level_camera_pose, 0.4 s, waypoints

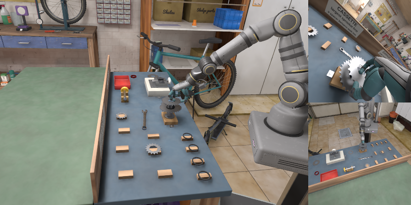R 138 470 864, 0 100 0, -98 0 19, 14, tips 14 20 91, 15 57 92, 6 38 53. Base. Camera 1377, 3 48 87, 100 -6 0
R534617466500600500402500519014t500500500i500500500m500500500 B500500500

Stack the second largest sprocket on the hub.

R534619466499600503403498522000t501512495i501487493
